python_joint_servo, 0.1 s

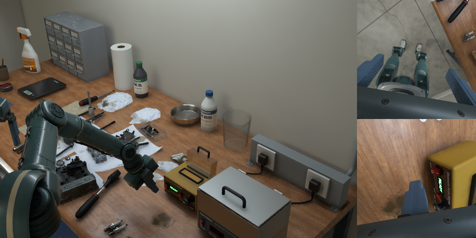R joints 102 -14 141 83 49 21 96, 533 -419 67, 18 -40 -90, 66 -63 41, 0. L joints 116 14 -83 98 -63 99 -92, 352 -10 389, 0 0 -100, 0 -100 0, 110. Torso joints 491. Camera -593 -571 1016, 86 5 -51, 4 -100 -3
right.servo_j([1.786, -0.236, 2.463, 1.444, 0.861, 0.368, 1.676])
right.gripper.move(0.000)
left.servo_j([2.019, 0.242, -1.442, 1.712, -1.101, 1.728, -1.605])
left.gripper.move(0.110)
torso.move(0.491)

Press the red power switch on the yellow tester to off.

right.servo_j([1.749, -0.196, 2.438, 1.369, 0.853, 0.400, 1.682])
